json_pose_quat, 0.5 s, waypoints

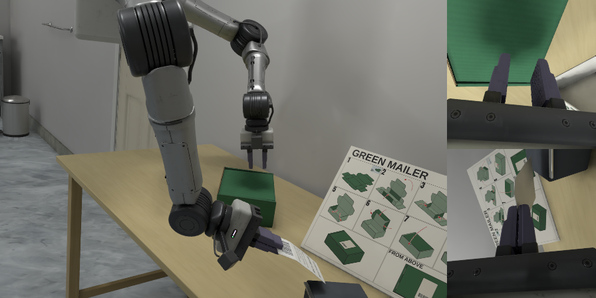R 374 -516 148, 95 -6 -31, -30 2 -95, 0. L 424 -20 152, 16 -2 -99, 97 -17 16, 29. Base. Camera 158 -1278 542, 12 96 -27, 99 -9 11
{"right": {"position": [0.374, -0.516, 0.148], "rotation": [0.403, -0.554, 0.588, -0.430], "gripper": 0.000}, "left": {"position": [0.424, -0.020, 0.152], "rotation": [0.060, 0.763, 0.641, 0.053], "gripper": 0.029}, "base": [0.000, 0.000, 0.000]}

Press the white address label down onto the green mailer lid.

{"right": {"position": [0.374, -0.397, 0.151], "rotation": [0.401, -0.542, 0.592, -0.441]}, "left": {"position": [0.467, -0.028, 0.169], "rotation": [0.065, 0.767, 0.636, 0.057], "gripper": 0.000}}
